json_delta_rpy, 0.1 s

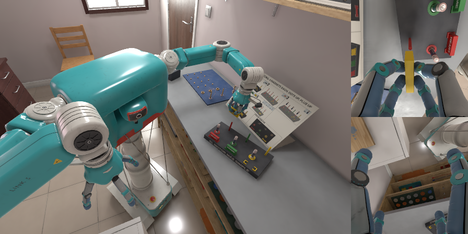R 339 -248 324, 0 0 -100, 0 100 0, 126, tips 0 -73 123, 72 0 123, 0 72 123, -72 0 123. L 407 400 181, -7 1 -100, 55 -84 -4, 16, tips 0 15 123, 15 0 123, 0 -14 123, -16 0 123. Base. Camera 577 -288 745, -46 55 -70, 76 65 2

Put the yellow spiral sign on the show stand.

{"right": {"position": {"x": 0.3, "y": 0.0, "z": -0.1}}, "left": {"position": {"x": 19.5, "y": -15.0, "z": 0.3}, "rotation": {"roll": 0.2, "pitch": 0.3, "yaw": 0.4}, "grip": 0.01, "ring": {"ring_x": -0.7, "ring_y": 0.0, "ring_z": -1.0}}}
